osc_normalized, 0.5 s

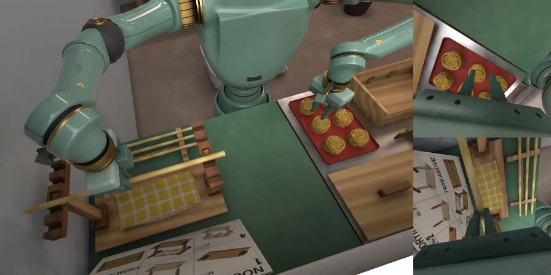R 622 -414 289, 0 -1 -100, -99 -14 0, 11. L 407 149 117, 2 -1 -100, -90 -43 -1, 30. Base. Camera 825 -229 731, -54 0 -84, 13 99 -9

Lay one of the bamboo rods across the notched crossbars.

[-0.007, 0.006, -0.150, 0.000, 0.000, 0.000, 1.00, 0.000, 0.000, 0.000, 0.000, 0.000, 0.000, 0.45, 0.000, 0.000, 0.000]
